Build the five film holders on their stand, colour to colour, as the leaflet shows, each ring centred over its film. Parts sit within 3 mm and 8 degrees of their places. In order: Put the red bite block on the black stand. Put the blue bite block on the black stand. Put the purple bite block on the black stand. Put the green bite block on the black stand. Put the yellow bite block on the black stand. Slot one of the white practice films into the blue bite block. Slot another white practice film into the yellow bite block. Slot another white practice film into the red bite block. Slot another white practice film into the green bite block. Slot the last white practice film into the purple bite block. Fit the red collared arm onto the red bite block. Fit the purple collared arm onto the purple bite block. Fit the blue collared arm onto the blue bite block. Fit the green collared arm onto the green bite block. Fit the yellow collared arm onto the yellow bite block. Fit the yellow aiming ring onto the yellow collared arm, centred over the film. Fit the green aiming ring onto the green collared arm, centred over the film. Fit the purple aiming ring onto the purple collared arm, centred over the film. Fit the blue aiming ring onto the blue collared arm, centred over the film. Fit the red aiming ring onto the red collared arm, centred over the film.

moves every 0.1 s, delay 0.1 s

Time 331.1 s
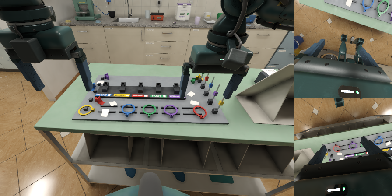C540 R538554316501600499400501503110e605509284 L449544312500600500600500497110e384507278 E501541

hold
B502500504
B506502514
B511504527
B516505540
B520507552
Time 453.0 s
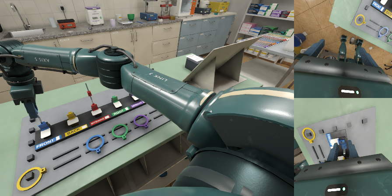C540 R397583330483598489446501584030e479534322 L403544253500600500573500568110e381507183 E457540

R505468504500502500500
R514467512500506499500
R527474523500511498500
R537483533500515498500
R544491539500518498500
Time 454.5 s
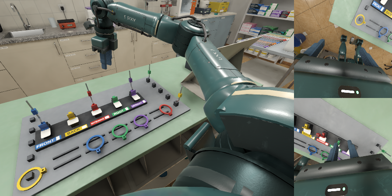C540 R461562385486599507537499593030e533524346 L403544253500600500573500568110e381507183 E457540

R547496541501520501500
R547495541502520501500
R547495542502520501500
R546496542501521502500
R545499540502520502500
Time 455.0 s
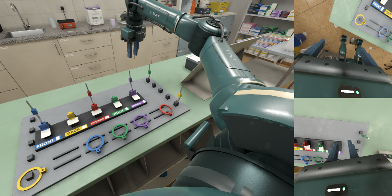C540 R484560405488598513567498575030e542524346 L403544253500600500573500568110e381507183 E457540

R543505537502518502500
R534516530501514502500
R521530520501509501500
R510539511501505500500
R504542504501502500500
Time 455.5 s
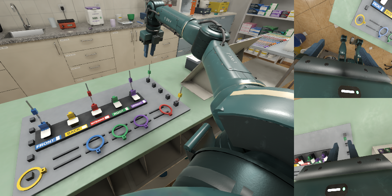C540 R503569421489598518584499554030e545527346 L403544253500600500573500568110e381507183 E457540

R500537501
R500527500
R499515499e502501500
R499506499e501498500
hold
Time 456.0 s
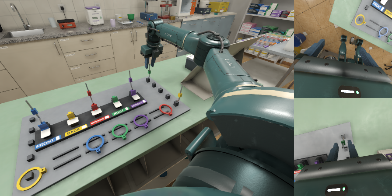C540 R503583421489598519584499554030e547533346 L403544253500600500573500568110e381507183 E457540

hold
hold
R500507500
R500514500499501500500
R500518500
R500518500
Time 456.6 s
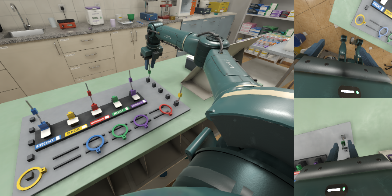C540 R503588421489598519585499553030e547535346 L403544253500600500573500568110e381507183 E457540

R500515500
R500510500
R499505500
hold
R500500500
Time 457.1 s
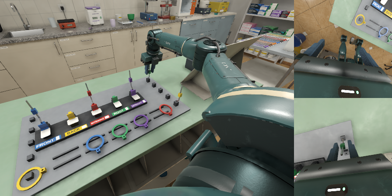C540 R503593421489598519585499553030e547537346 L403544253500600500573500568110e381507183 E457540

hold
R500500500500500500470
hold
hold
hold
hold
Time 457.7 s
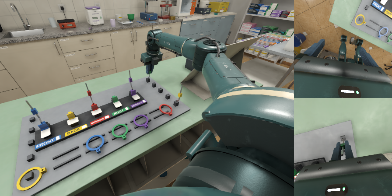C540 R503593421489598519585499553012e547537346 L403544253500600500573500568110e381507183 E457540

hold
R500498500
R500491500
R500482500
R500475500
R499471499500498499500
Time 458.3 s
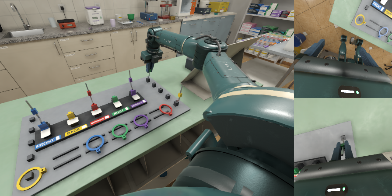C540 R503588421489598519585499553012e547534346 L403544253500600500573500568110e381507183 E457540

R495472494500491497500
R491475489500482495500
R487481484500473493500
R484486480499466492500
R482490478498462492500
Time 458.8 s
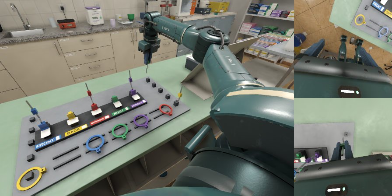C540 R498575416492599515563493578012e545529346 L403544253500600500573500568110e381507183 E457540

R481492477498460492500
R481494476498460493500
R481494476497460494500
R480493477497460495500
R480493477496460495500
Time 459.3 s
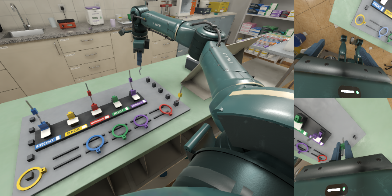C540 R488571403497600506490494599012e540527346 L403544253500600500573500568110e381507183 E457540

R481493476496459495500
R481493476495459496500
R481493477494460497500
R481493477494460498500
R481493477494459499500
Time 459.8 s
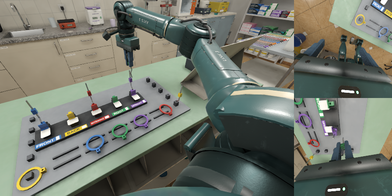C540 R478567391503600497428504569012e534525346 L403544253500600500573500568110e381507183 E457540

R481493477494459500500e485494498
R481493477493460500500e485494496
R481494476492460501500
R482496477492461502500
R483499479492464502500e483495496
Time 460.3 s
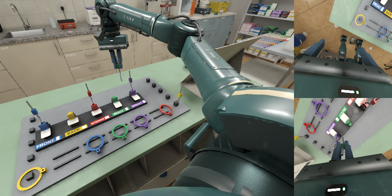C540 R466563377509599487401508489012e523523344 L403544253500600500573500568110e381507183 E457540

R485504482493470502500e487496496
R489510486495477502500
R494521492497486502500
R496528497498493501500
R499526499
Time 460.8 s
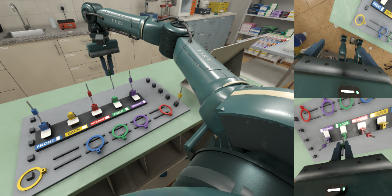C540 R460570369512598482415501447012e519526344 L403545253500600500573500568110e381507183 E457540

R499519500
R500510500
hold
hold
hold
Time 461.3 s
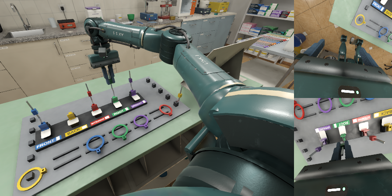C540 R460577369513598482416501446012e519529344 L403545253500600500573500568110e381507183 E457540

R500502501501500500500
R499505501
R500507500
R500507500
R500506500500500501500
R500506500
